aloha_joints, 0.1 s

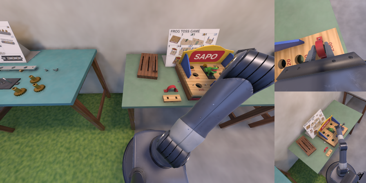R joints 46 43 58 -31 54 56, 440 -534 117, 0 -61 -79, -100 -1 1, 31. Torso joints 304. Base. Head 0 53. Camera 15 152 561, 60 0 -80, 0 -100 0
[0.808, 0.744, 1.015, -0.544, 0.947, 0.970, 0.29, 0.304, 0.000, 0.000, 0.000, 0.000, 0.926]

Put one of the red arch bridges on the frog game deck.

[0.809, 0.744, 1.013, -0.541, 0.949, 0.968, 0.34, 0.303, 0.000, 0.000, 0.000, -0.001, 0.926]
